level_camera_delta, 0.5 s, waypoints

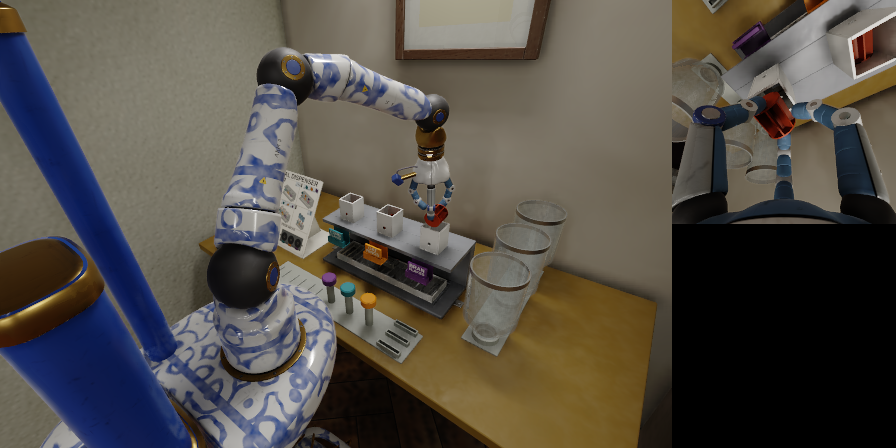R 211 435 762, 8 99 9, 20 -11 97, 39, tips 0 -32 146, 16 9 142, -28 16 146. Base. Camera 716, -4 52 85, 100 8 0

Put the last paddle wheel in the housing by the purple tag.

R499514499497499502485t500510497i499500500m510487495 B500500500
